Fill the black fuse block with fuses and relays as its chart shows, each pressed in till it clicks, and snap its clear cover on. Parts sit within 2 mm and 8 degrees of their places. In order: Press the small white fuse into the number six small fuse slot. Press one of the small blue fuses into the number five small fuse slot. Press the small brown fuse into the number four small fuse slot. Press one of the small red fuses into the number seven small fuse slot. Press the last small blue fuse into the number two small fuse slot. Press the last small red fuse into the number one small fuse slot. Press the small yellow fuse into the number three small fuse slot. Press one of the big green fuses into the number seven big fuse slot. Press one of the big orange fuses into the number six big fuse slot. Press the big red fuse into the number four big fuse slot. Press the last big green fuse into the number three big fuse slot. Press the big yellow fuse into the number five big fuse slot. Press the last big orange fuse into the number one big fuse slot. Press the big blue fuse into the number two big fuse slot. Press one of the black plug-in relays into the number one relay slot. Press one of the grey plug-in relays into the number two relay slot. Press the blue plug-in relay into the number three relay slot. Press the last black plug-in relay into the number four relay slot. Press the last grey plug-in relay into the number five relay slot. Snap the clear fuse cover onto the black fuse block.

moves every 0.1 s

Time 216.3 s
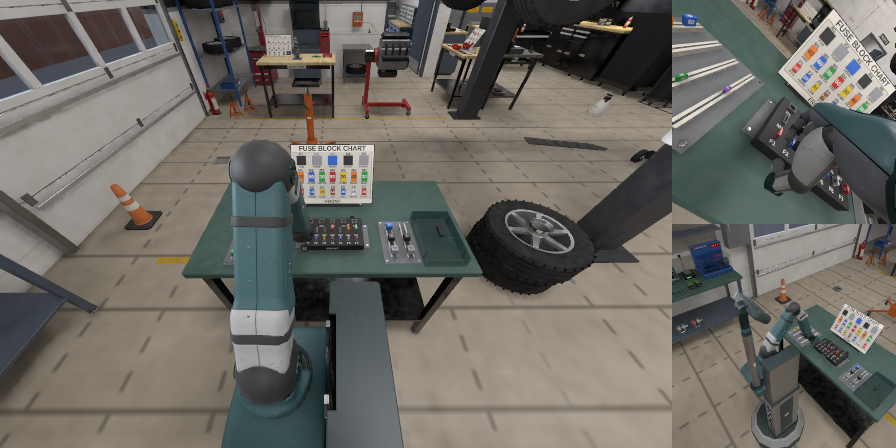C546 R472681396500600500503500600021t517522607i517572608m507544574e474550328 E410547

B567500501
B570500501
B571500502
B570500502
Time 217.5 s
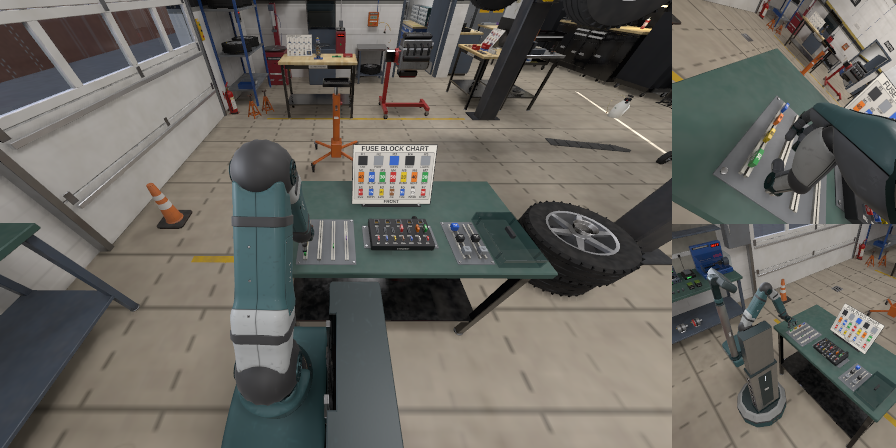C546 R472682396500600500503500600021t517522607i517572608m507544574e475550328 E410547

B513500500
hold
hold
hold
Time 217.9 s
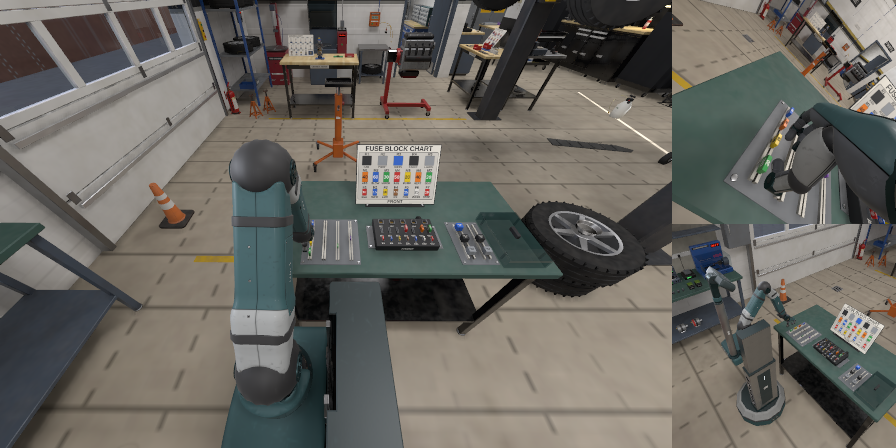C546 R472681396500600500503500600021t517522607i517572608m507544574e474550328 E410547

hold
hold
R504510500500501500500
R508519501
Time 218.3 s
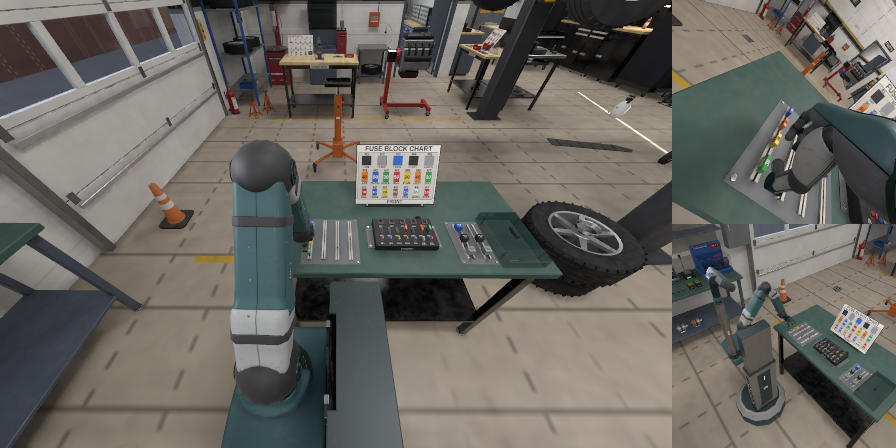C546 R473683397500600500503500600021t517522607i517572608m507544574e474551330 E410547

R507526501500501500500
R504527500500501500500
R502522499
R501515500
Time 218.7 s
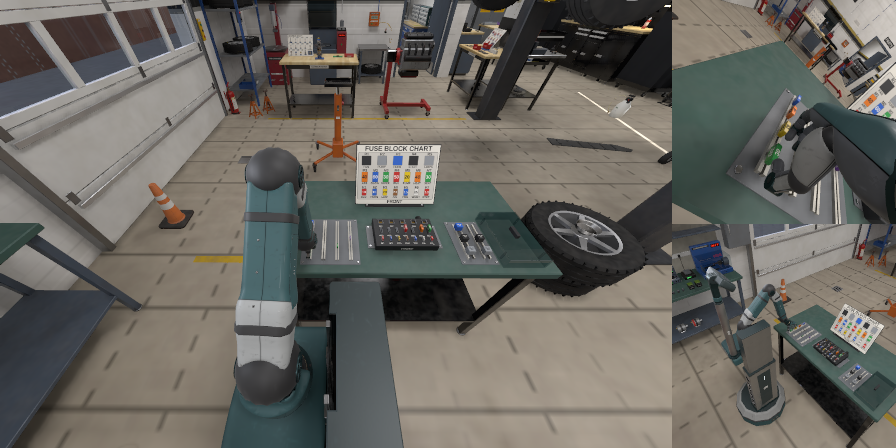C546 R475693396500600500505500600021t517522607i517572608m507544574e476558337 E410547

R500507500
R500502500
hold
hold
Rt500505500i500495500
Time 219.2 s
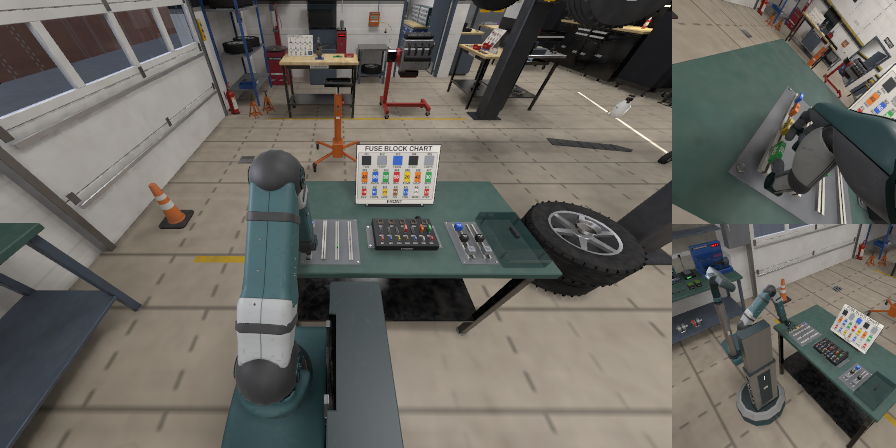C546 R475695397500600500505500600021t517522607i517572608m507544574e476560339 E410547

hold
Ri500495500
Ri501495500
Ri501495500
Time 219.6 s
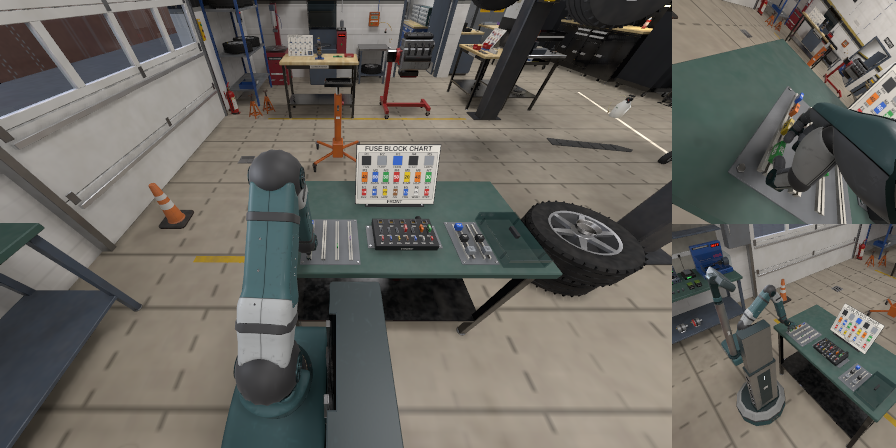C546 R475695397500600500505500600014t517526607i517566608m507544574e476560339 E410547

Rt500498499i500499499
Rt500501498i500498498m500500499
Rt500504498i500497498m500500497
R500492500t501505498i501496498
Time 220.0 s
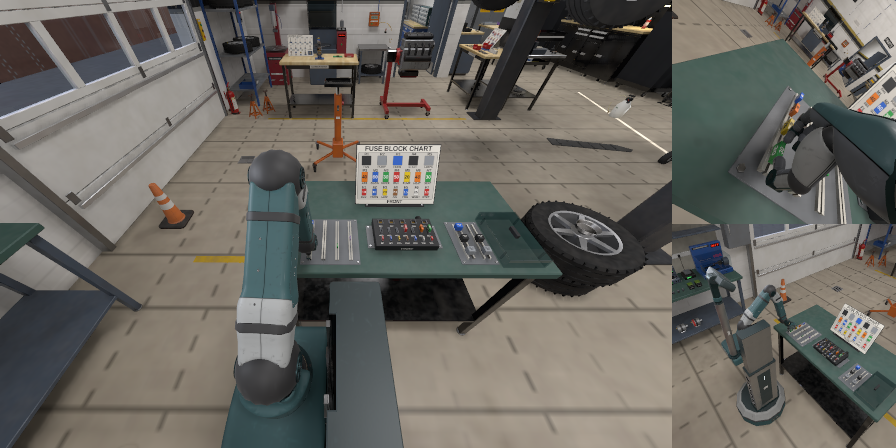C546 R475695397500600500505500600014t517526606i517566608m507544572e476560339 E410547

R500479500t501506498i501494498m500500497
R499469508i501493498m500500497
R498465521t500505498m500500497
R496468536500499500500m500500497
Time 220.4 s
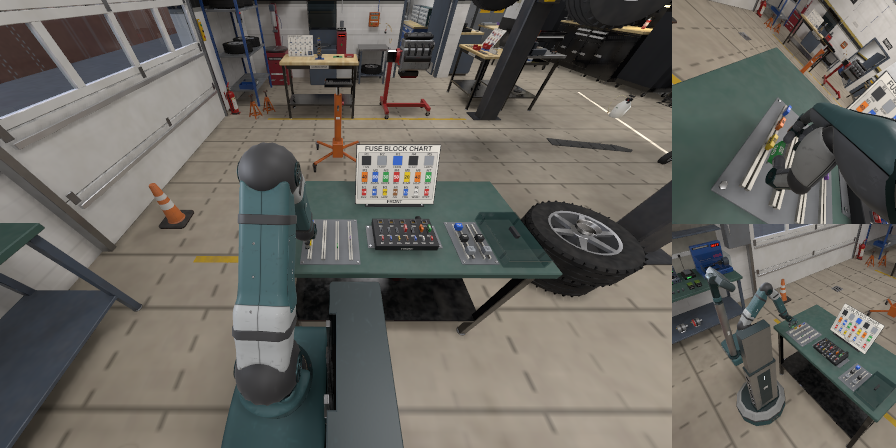C546 R474682403500600500504500600014t518526607i517566608m507544569e475553332 E410547

R495476547
R495484547500499500500m500500497
R496489541500499500500
R497492527m500500497
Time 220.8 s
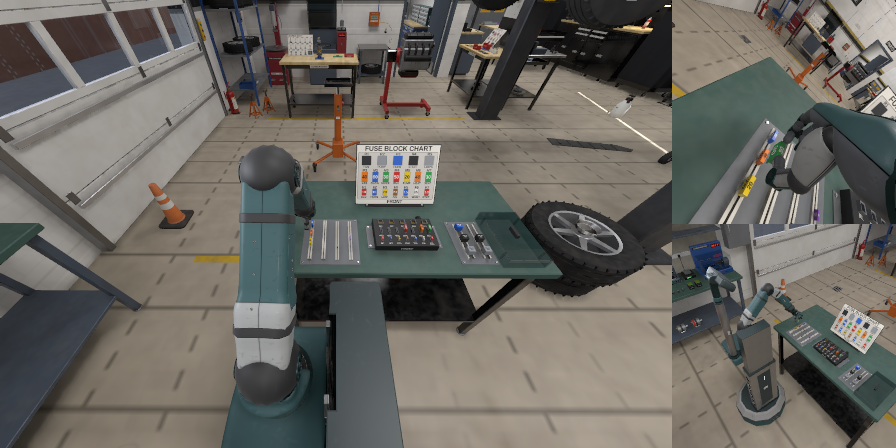C546 R472676421500600500503500600014t518526607i517566608m507544566e474555334 E410547

R499496512
Rm500501498
hold
hold
B498500500
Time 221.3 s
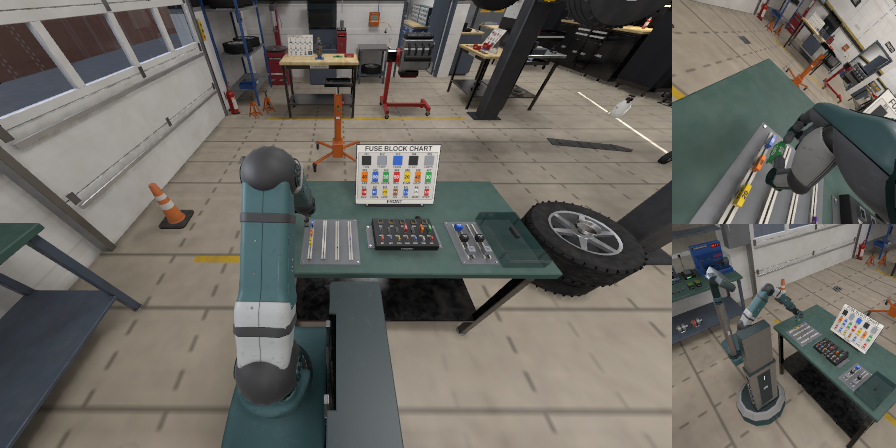C546 R472675423500600500503500600014t518526607i517566608m507545563e474556335 E410547

B491500500
R500500499 B481500500
B471500500
B462500499
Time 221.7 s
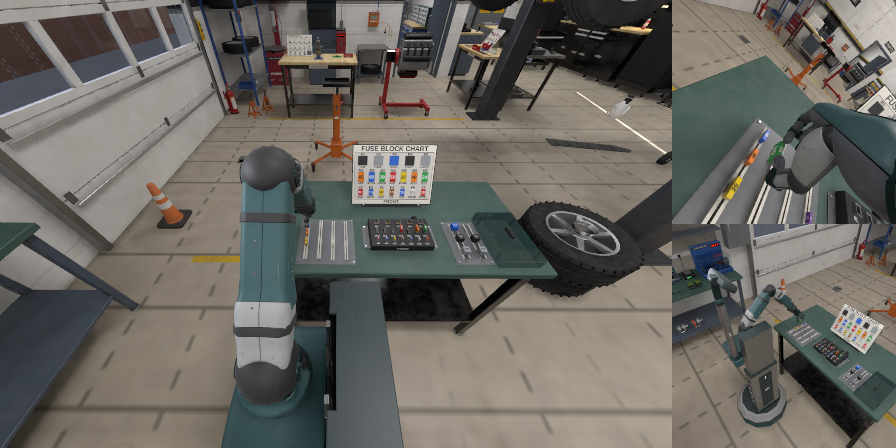C546 R472675422500600500503500600014t518526607i517566608m507545563e474556335 E410547

B453500499
B446500499
B441500499
B436500499
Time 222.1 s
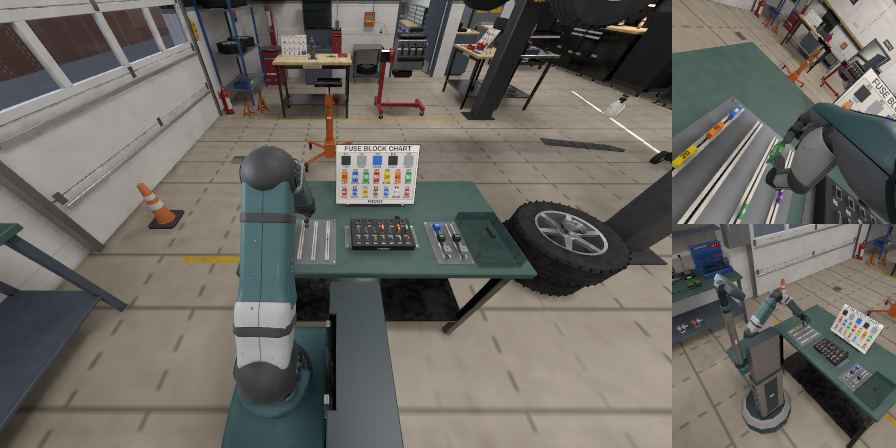C546 R472675422500600500503500600014t518526607i517566608m507545563e474556335 E410547

B433500499
B430500499
B430500499
B432500499
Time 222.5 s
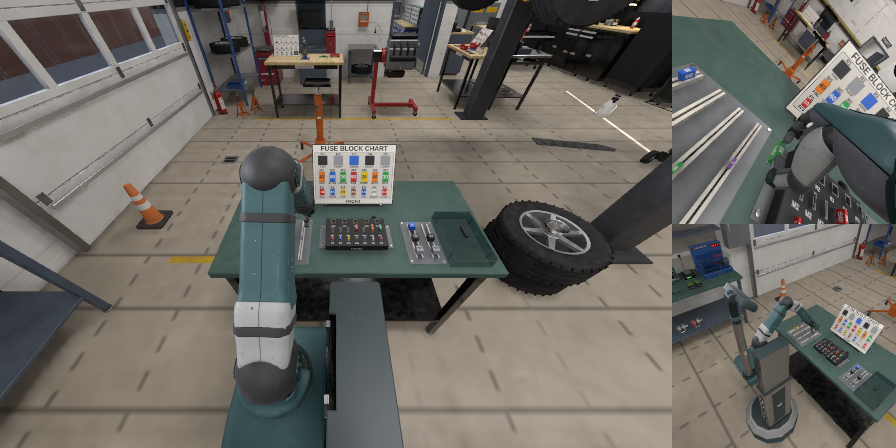C546 R472675422500600500503500600014t518526607i517566608m507545563e474556335 E410547

B436500499
B440500499
B444500499
B452500499
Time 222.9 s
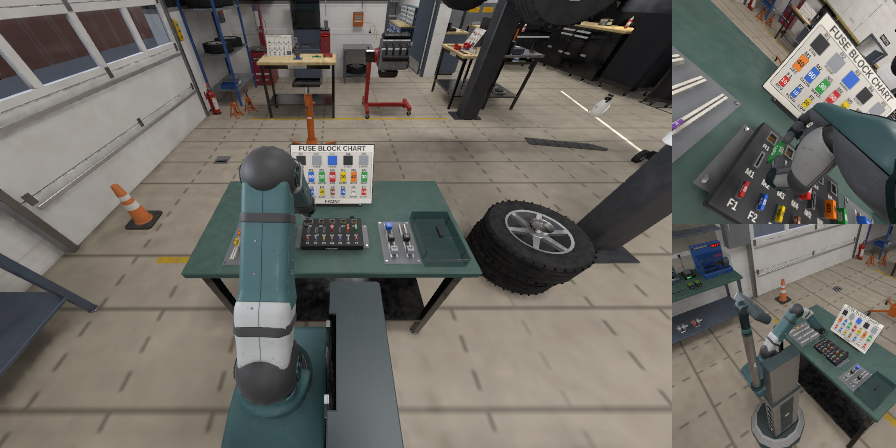C546 R472675422500600500503500600014t518526607i517566608m507545563e474556335 E410547

B460500499
B469500499
B478500500
B489500500
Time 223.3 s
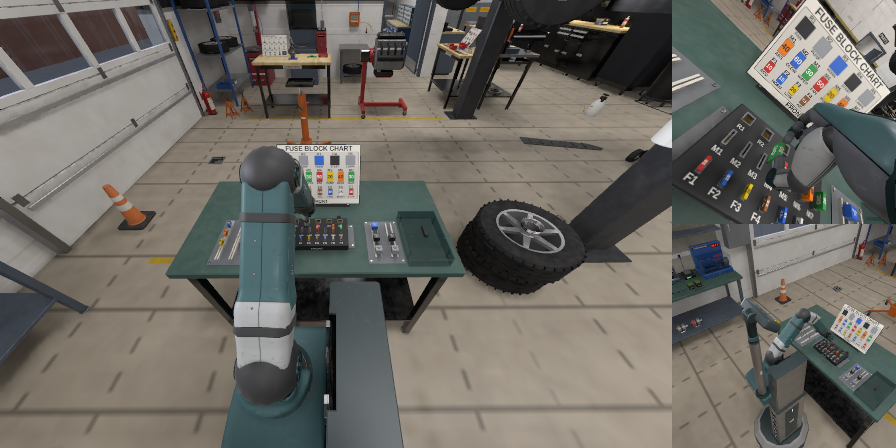C546 R472675422500600500503500600014t518526607i517566608m507545563e473556335 E410547

hold
hold
R498508501 B500500500
R499516503500499500500
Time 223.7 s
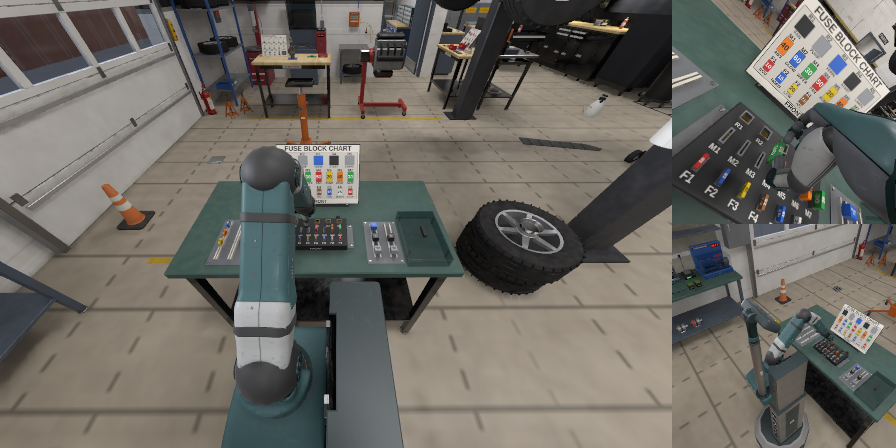C546 R472676423500600500503500600014t518526607i517566608m507545563e474557336 E410547

R498518503
R498515502
R499510500
R501507499
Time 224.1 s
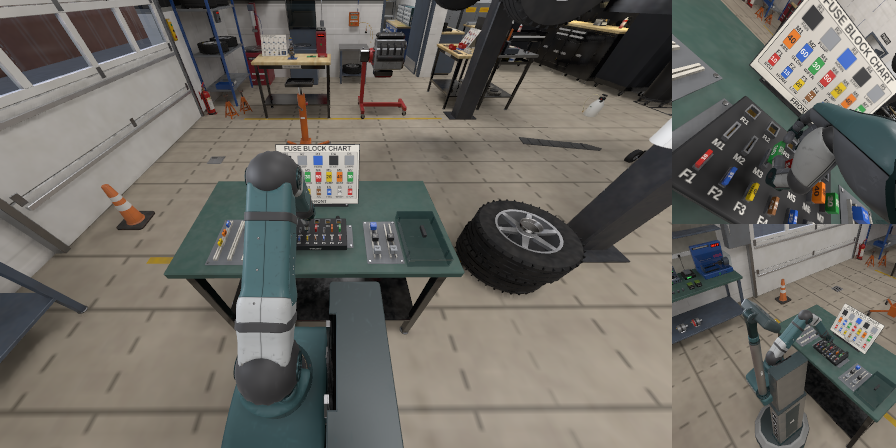C546 R471683423500600500502500600014t518526607i517566608m507545563e474561340 E410547

hold
R500501500
hold
hold
